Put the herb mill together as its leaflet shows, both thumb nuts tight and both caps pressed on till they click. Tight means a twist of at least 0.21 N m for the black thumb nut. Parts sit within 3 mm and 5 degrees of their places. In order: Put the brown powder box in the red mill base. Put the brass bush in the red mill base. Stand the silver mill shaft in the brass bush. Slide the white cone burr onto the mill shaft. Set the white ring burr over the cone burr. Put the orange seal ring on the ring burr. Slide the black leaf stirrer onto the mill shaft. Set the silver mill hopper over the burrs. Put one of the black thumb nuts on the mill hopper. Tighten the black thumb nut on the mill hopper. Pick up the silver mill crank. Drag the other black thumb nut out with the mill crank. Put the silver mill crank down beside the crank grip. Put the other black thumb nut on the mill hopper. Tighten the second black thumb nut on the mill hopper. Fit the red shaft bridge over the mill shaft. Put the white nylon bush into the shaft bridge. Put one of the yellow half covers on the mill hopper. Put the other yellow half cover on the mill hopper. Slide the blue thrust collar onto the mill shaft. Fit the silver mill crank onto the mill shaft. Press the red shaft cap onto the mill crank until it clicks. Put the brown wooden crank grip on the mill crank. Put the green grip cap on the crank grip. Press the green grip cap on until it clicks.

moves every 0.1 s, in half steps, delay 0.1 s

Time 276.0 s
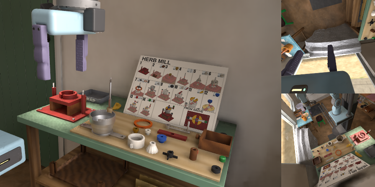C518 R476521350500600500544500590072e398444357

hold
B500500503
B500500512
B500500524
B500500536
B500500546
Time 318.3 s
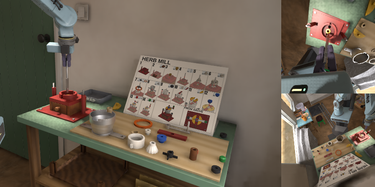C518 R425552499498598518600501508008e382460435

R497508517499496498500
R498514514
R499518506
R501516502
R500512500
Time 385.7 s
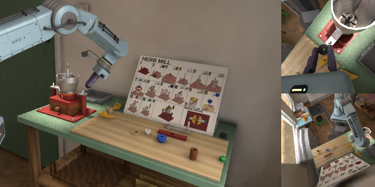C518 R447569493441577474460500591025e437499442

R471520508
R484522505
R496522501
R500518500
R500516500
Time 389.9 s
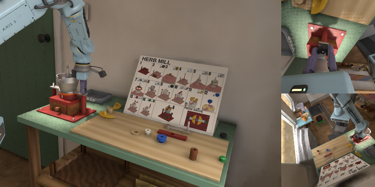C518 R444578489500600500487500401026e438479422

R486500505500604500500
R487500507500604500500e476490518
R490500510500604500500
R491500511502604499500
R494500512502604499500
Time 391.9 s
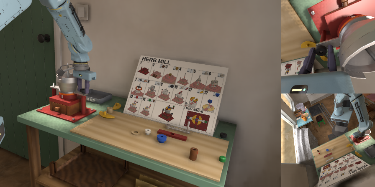C518 R440578494500600500412500548033e420474435

R497500485500398500500
R499502486498398501500
R504500485498398501500e537510473
R507500485500398500500
R509500489501398502500
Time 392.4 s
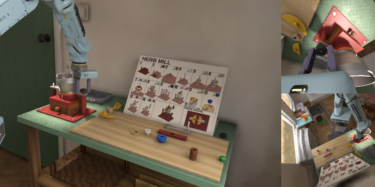C518 R440578491500600500407500462033e429475428

R509502491500398503500
R514502492500398500500
R513500493500398500500
R513500498498400501500
R516500501500404500500
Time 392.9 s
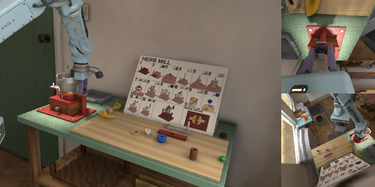C518 R443578488500600500489500401033e437478422

R510500500500436500500
R504500499500476500500
hold
hold
R498500504500500500467
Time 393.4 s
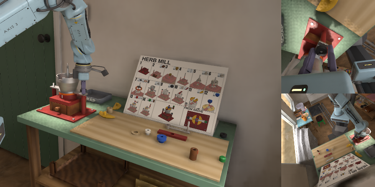C518 R445578488500600500527500404033e441481420

R496500505500508500500
R494500505500544500500
R491500501500582500500
R490500503500600500500
R490500503500604500500
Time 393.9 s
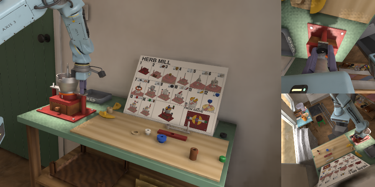C518 R443578489500600500485500401027e438480422

R489500505502604499500e476486515
R490500507502604499500
R494498509500604500500
R494498509500602500500
R497498510500602497500
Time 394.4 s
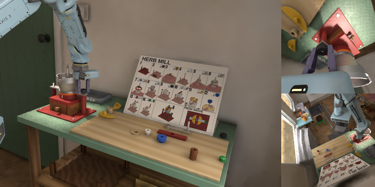C518 R441578491499600500409500458027e431476427

R498498511499602498500
R501498512500604500500
R503498510500604500500
R504498509499602498500
R506498508499602498500
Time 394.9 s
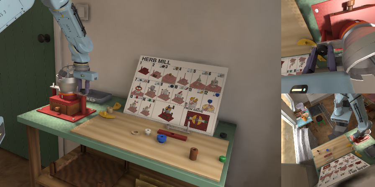C518 R441578494500600500415500552027e423474433

R507498507500602500500
R508498504500596500514
R504498505499560498507
R498498504500514500500
R493500500500458500500
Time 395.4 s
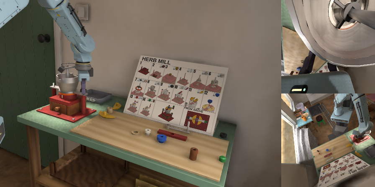C518 R442578496500600500473500596034e416474438

R489500495500416500500
R488500494500400500500
R492500489500396500500
R493500487500398500500
R495500486500396500500
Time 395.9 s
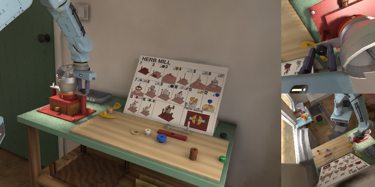C518 R440578494500600500411500547034e421474434

R498500487500396500500
R501500484498398501500
R504500485498398501500e537508473
R505502486500398500500
R509502489500398500500
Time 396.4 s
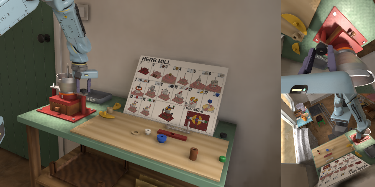C518 R440578490500600500412500452034e429475428

R510500490500398500500
R514500492501398502500
R514500495498398501500
R513500498498400501500
R513500501500406500500
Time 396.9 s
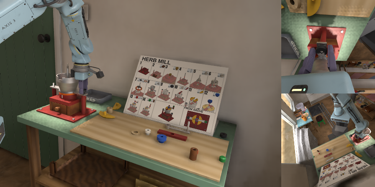C518 R443578488500600500491500400034e438479422

R510500500501440502500
R503500500500480500500
R500500500500496500500
hold
hold
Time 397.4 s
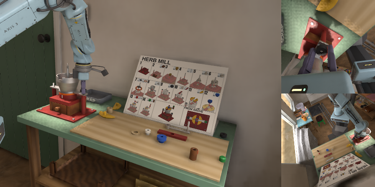C518 R445578488500600500527500404034e441481420

R500502503500502500466
R497502507500508500500
R494500505500542500500
R490500500500578500500
R488500501500596500500e478486511
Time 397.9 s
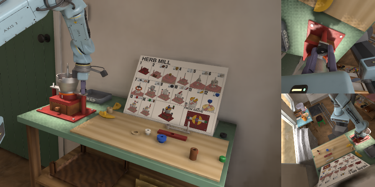C518 R444578489500600500505500400027e440481421

R488500504500600500500e475488513
R489500505500602500500e471486518
R490500507500604497500e470486519
R493500510500604497500
R494500512500604500500
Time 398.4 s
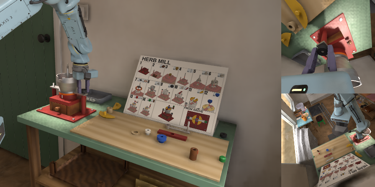C518 R441578490500600500421500439027e433477426

R497498512500602500500
R498498511502602499500
R501498512502602499500
R504498512499602498500
R505498511499604498500
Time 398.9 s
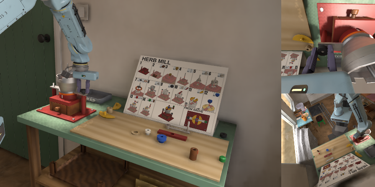C518 R440578493500600500405500532027e425475431

R507498510500604500500
R509498509499602498500
R509498506499598498515
R506498505500562500506
R502500503500518500500
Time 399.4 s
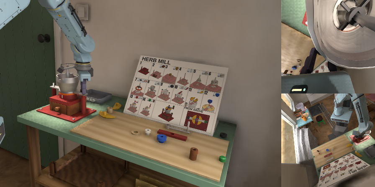C518 R443578495500600500469500595034e417475438

R493502500499464498500
R488500497500420500500
R488498494500400500500
R492500489500396500500
R492500489500396500500
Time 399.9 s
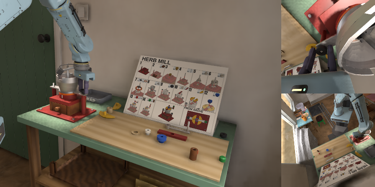C518 R441578495500600500424500564033e420474436

R495500486500398500500
R497500485500398500500
R499500486498398501500
R504502485498398501500
R507502485500398500500
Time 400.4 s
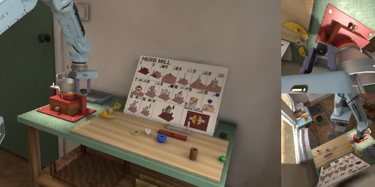C518 R440578491500600500404500472033e427475429

R509500489501398502500e539512472
R510500490501398502500
R514500492500398500500
R511500495500398500500
R513500498498398501500
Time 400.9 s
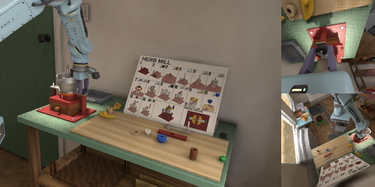C518 R442578488500600500460500408033e436478423

R514500499498404501500
R510502500500436500500
R506500501500476500500
hold
hold
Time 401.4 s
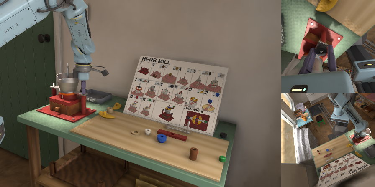C518 R445578488500600500527500404033e441481420

R498500501500500500467
R496500505500508500500
R494500505500542500500
R491500501502578499500
R488500501502596499500
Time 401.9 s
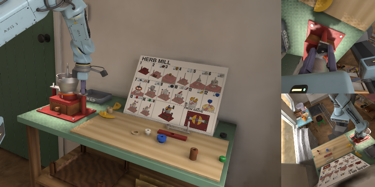C518 R444578489500600500505500400031e440481421

R488500504500602500500
R489500505500602500500e476488515
R489500508502602499500e475490516
R491500509500602500500
R493500510500604500500
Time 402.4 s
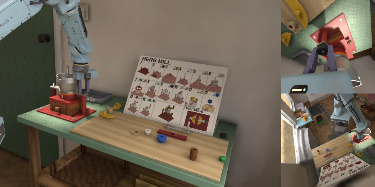C518 R441578490500600500421500439026e433477425

R494500512500602500500
R497500512500602500500
R499500513499604498500
R501500512499604498500
R504500512500602500500
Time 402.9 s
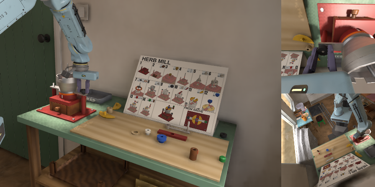C518 R441578493500600500405500532026e425475431

R505500511500602500500
R507500510500602500500
R507500507500598500515
R505498506500564500508
R501498504500520500500
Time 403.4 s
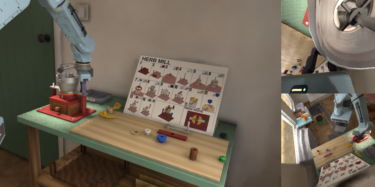C518 R442578495500600500469500595032e417475437

R496500501500464500500
R490500497500420500500
R490500493500400500500
R490500490500396500500
R492500489500396500500
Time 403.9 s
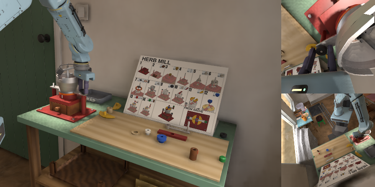C518 R441578495500600500424500564034e420475436

R495500486500398500500e533502474
R498500484500398500500e534502473
R501500484500398500500
R502502486500398500500
R505502486500398500500
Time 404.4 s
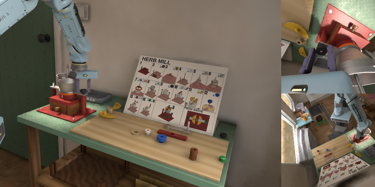C518 R440578491500600500404500472034e428475429

R509500489498396501500
R510500490498398501500
R513500493501398502500
R513500493501398502500
R515500497500402500500
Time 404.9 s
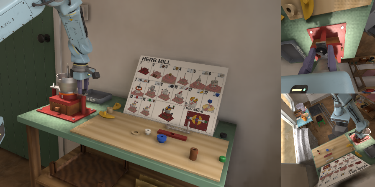C518 R442578488500600500470500405034e436478423

R514500499500404500500
R508502501498436501500
R506500501498474501500
R501500502500496500500
hold
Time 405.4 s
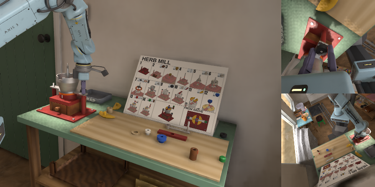C518 R445578488500600500527500404034e441481420

R500500500500502500466
R497500502
R496500505500502500500
R494500502500534500500
R490500500500574500500e487490507
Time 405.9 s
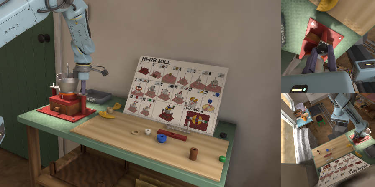C518 R444578489500600500523500403027e441481421

R488500501500594500500
R487500502500600500500
R489500505500602500500
R490500507500604500500
R491500509500604497500
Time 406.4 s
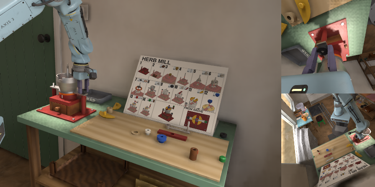C518 R442578490499600500437500422027e436478424

R493500510500604497500
R495500511500602500500
R497500512500602500500
R498500511500602500500
R501500512500604500500
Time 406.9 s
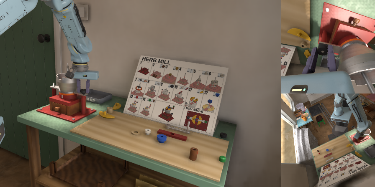C518 R440578492500600500400500509027e427475430

R504498509499604498500
R506498508499602498500
R507498507500602500500
R509498506500602500515
R506498505499572498507e487502512
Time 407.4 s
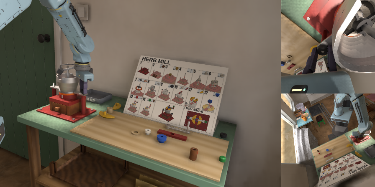C518 R442578495500600500452499588027e419474436

R501498504e496502505
R494498502500474500500
R488498501500426500500
R490500493500404500500
R489500491498398501500
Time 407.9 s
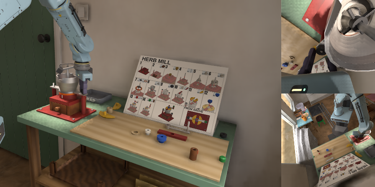C518 R441578495500600500441500581034e419475436

R492500489500396500500
R495500486500398500500
R497500485500398500500
R499500486500396500500
R502502486498398501500
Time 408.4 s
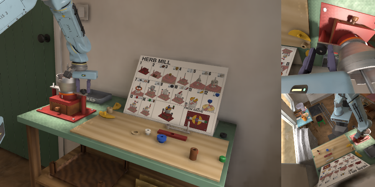C518 R439578492500600500400500495034e426475430

R505500486498398501500
R508500487500398500500
R511500487500398500500
R513502491500398500500
R514502495500398503500
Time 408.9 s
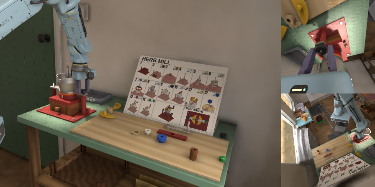C518 R441578489500600500448500414034e434477424

R513500498500398503500e535522480
R514500499500400500500e532522482
R510500500500428500500
R506500501500470500500
R501500502500494500500
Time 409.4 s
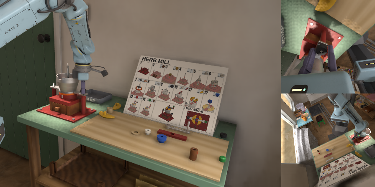C518 R445578488500600500526500404034e442482420

R500500500
R500500500500500500466
R498500501
R498500504
R496500501500528500500
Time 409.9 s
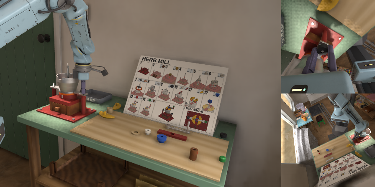C518 R444578489500600500527500404027e442482420

R493500500500568500500
R490500500500592500500
R490500503500600500500
R489500505500602500500
R490500507500604500500
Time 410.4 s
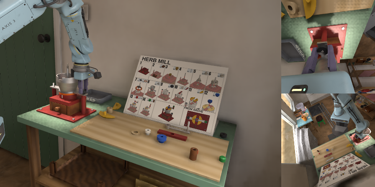C518 R442578489500600500457500410027e437479423

R491500509502602499500
R494498509499602498500
R495498511499604498500
R497498510499602498500
R500498510502602499500
